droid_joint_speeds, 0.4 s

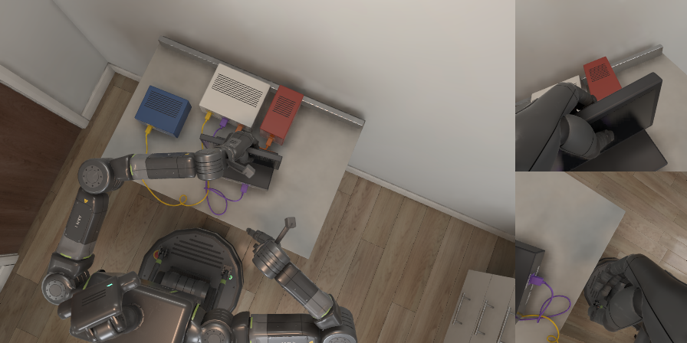R joints 108 74 -63 130 -63 106 -12, 327 -244 201, 23 69 -69, -15 -68 -72, 22, tips 15 28 125, 24 65 125, 6 65 125, -10 40 66, -21 39 60. L joints 111 -1 -84 70 74 -72 77, 556 -168 197, -6 -32 -94, -100 8 4, 11, tips 18 -34 124, 22 -60 125, 5 -59 124, -12 -58 120, -27 -56 109. Torso joints 215. Base. Camera 343 -252 1363, 14 4 -99, 29 -96 0

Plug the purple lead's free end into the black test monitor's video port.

[0.00, 0.00, 0.00, 0.00, 0.00, 0.00, 0.01, 0.77, 0.000, 0.000, 0.000, 0.000, 0.000, 0.000, 0.000, 0.000, 0.000, 0.000, 0.000, 0.000, 0.000, 0.000, 0.000, 0.00, 0.05, 0.04, 0.05, 0.00, 0.02, -0.01, 1.00, 0.000, 0.000, 0.000, 0.000, 0.000, 0.000, 0.000, 0.000, 0.000, 0.000, 0.000, 0.000, 0.000, 0.000, 0.000, 0.001, 0.000, 0.000, 0.000]
